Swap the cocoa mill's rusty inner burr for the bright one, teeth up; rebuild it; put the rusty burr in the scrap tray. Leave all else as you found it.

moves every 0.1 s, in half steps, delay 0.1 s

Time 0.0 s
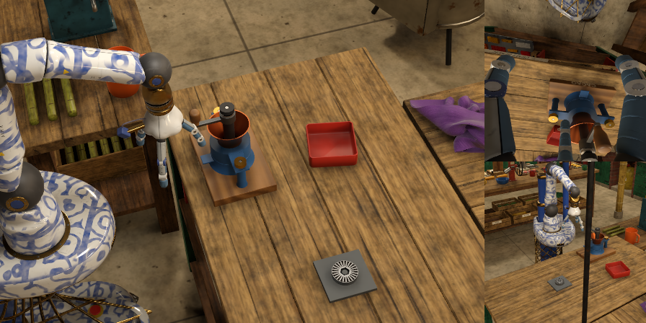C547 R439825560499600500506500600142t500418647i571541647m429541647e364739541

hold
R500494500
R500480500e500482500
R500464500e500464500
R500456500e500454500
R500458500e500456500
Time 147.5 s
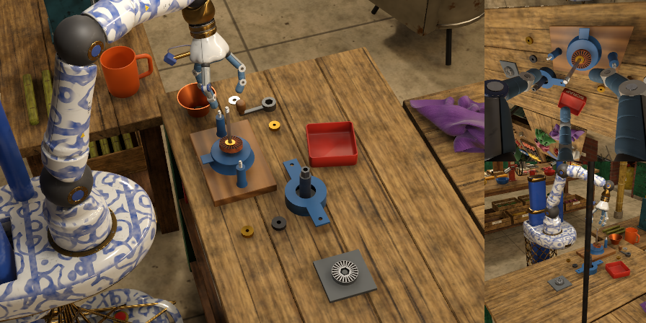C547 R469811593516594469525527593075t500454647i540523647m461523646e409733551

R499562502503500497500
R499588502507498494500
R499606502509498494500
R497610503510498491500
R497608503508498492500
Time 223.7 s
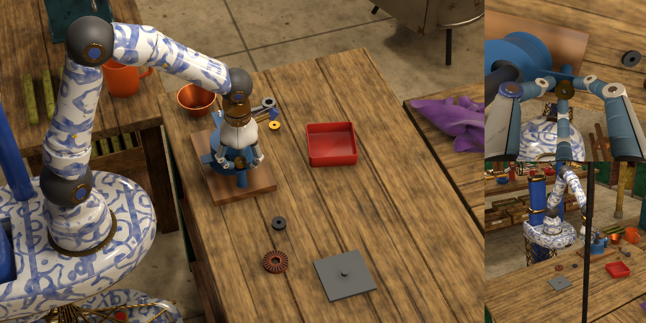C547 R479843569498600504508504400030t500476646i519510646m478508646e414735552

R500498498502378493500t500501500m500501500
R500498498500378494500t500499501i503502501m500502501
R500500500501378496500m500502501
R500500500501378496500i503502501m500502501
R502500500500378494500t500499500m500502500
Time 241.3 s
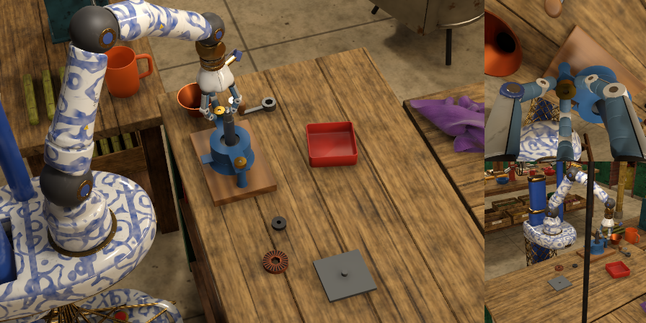C547 R466843612501600496548496413029t500477646i520512646m481511646e413740566

R500498500499378504500i501500500
R500500500497376505500i501501501
R500500500497376503500t500499501i501501501
R500500500497378505500t500498501
R500498498497378505500
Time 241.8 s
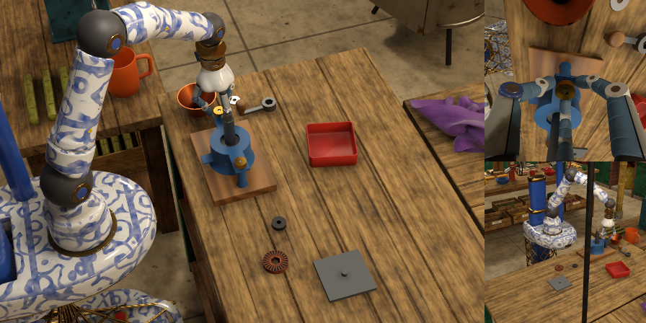C547 R466843612502600496600499506034t500476646i522513646m478513646e417739563

R502500500497378505500
R500498500499378504500
R500498500499378504500
R500498498497378505500
R500500498497378505500
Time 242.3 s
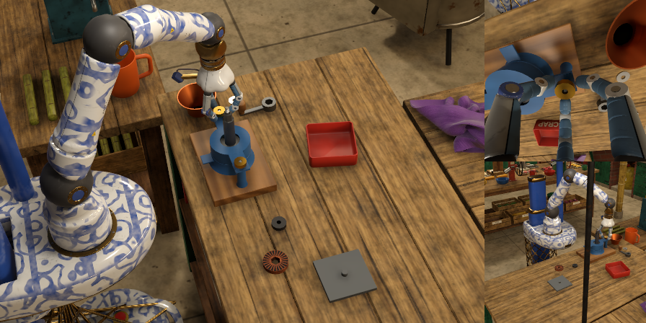C547 R466843612501600496538503592035t500474647i522513646m478513646e421740559

R500500500497378505500
R500500500497378503500
R500500500499378504500
R500500500499378504500t500503500i498499500m501499500
R502500500497378505500t500505500i496498500m503498500
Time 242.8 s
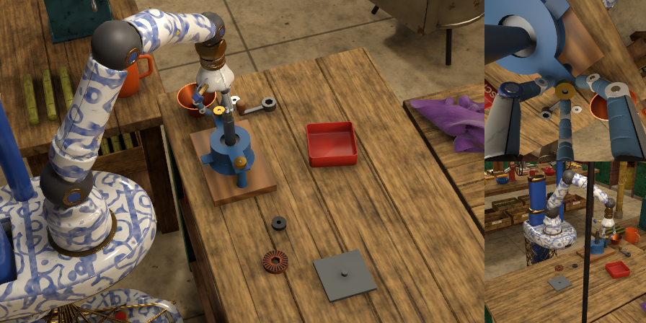C547 R466843612501600496433504574035t500474647i522513646m478513646e425741555

R500500500497378503500t500505500i496498500
R500500498497378505500t500504500i496497500m503498500
R500498498499394504500t500501500i497498500m503498500
R500498500500478500500t500503498i496497498m505498498
R500500500501568498500t500509496i489493494m511494495
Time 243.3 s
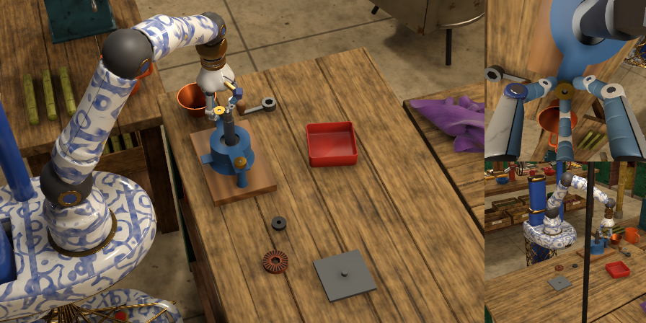C547 R466842611501600496403500476027t500479647i518511647m481511647e431742551

R500500500503612495500t500514493i483490489m517490490
R500498500503622495500t500514493i482491489m517489490
R500498500503622495500t500513494i482491490
R502498501503624495500m516488491
R502496500503622495500m515488491
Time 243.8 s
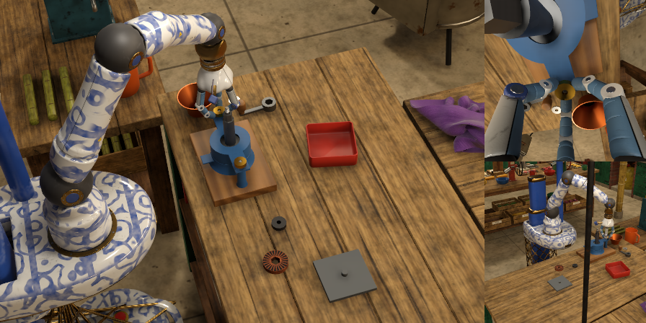C547 R466843611501600496420503560023t500481646i517509645m483512645e426741554

R502496500501622498500
R502498500501622498500
R502498500503622495500
R502496500503622495500
R502496500503624495500
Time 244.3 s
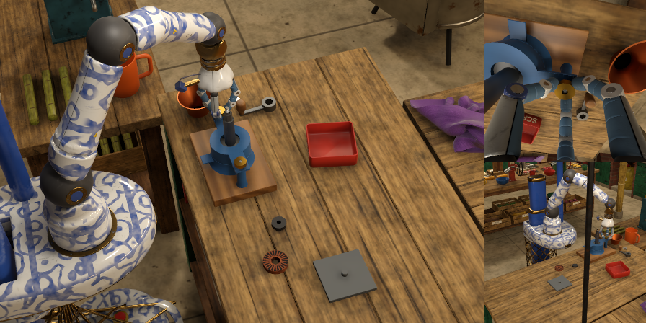C547 R466843612501600496518504598023t500481646i517509645m483511645e421740558

R501496498501624496500
R501496498501622496500i482492491m514487491
R501498498503622495500
R501496498503622495500
R501496498501622496500
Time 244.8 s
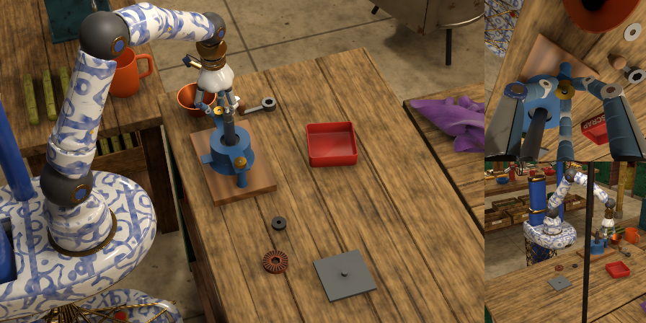C547 R466843612501600496597500526023t500481646i516510645m483511646e417739562

R500498498501622496500
R500496498501622496500
R499496496501622496500
R500498498501622496500
R498496499501622496500t500510496i487493494m512490493
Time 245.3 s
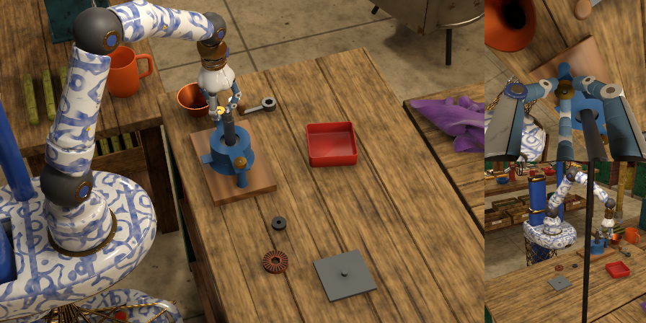C547 R466843612501600496565497424023t500481646i516510646m482510646e414740565

R498496499501622496500t500503499i496498498m504497498
R498498499501614496500t500499500i500500499m499500500
R498498499501572496500t500499500i501501500m499500500
R500498500500528498500t500498500m498500500
Rt500498500i501501500m498501500
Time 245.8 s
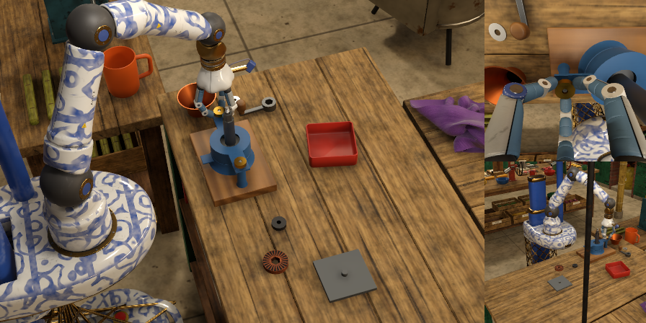C547 R466843611501600496474497403027t500479646i518511646m481512646e410740569

R500500500t500498499i502501499m497501499
hold
R500500500500492500500t500499500i502501500m499500500
R500500500499450502500t500498501i502501501
R500500500499404502500i502501501m499500501
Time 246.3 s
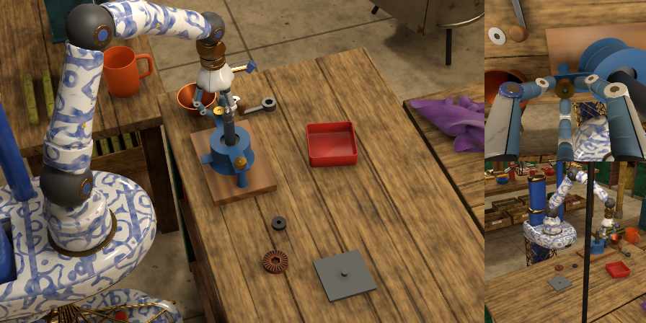C547 R466843612501600496474496404032t500476646i520512645m478512646e410740569

R500498498499382504500i502501501
R500498498497378505500t500499500
R502500500497378505500
R502500500499378504500
R500500500499378504500
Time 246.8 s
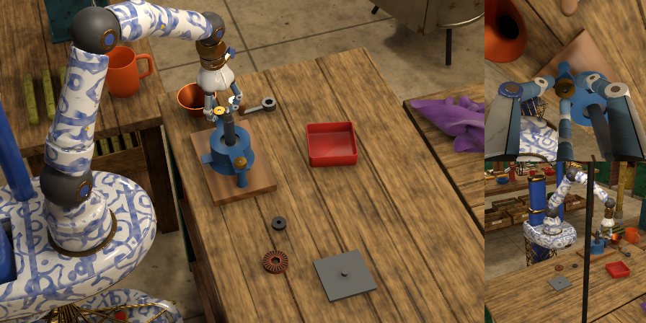C547 R466843612501600496567496426035t500474646i522513647m477513647e414739565

R500500500497378505500
R500500500497378503500
R500500500497378505500
R500498498497378505500
R500500500497378505500
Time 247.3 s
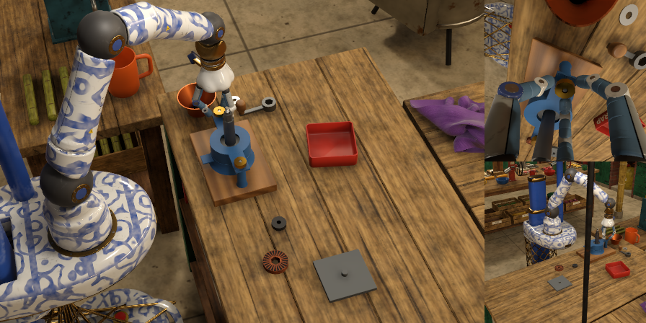C547 R466842612501600496596500528035t500474646i522513647m477512647e417739562

R500500500499378504500
R500500500499378504500
R500500498497378505500
R500500500497378505500
R500500500497378505500
